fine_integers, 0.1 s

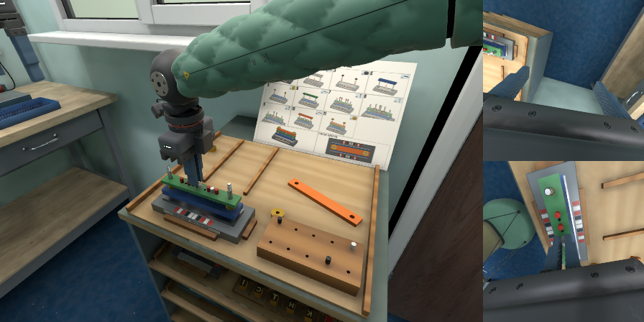R 647 79 114, 0 0 -100, 100 -9 0, 7. L 589 404 324, 0 0 -100, 0 100 0, 110. Base. Camera 309 -170 431, 76 32 -56, 37 -93 -3
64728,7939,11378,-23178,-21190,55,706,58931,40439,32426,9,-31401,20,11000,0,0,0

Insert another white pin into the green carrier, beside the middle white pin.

64740,7941,11184,-23171,-21183,36,24,58944,40430,32423,8,-31403,3,11000,4,3,0
